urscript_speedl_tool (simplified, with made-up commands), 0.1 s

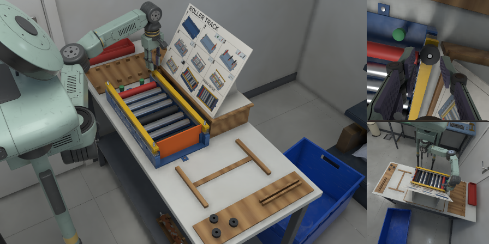R -119 938 1377, 0 100 0, 72 0 69, 35. Base. Camera 1076, 1 68 73, 100 -1 0

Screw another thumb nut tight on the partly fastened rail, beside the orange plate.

speedl(in_tool([-0.178, -0.102, -0.015, -0.01, 0.00, -0.47]), a=5)
rq_move(181)
set_base([0.000, 0.000, 0.00])
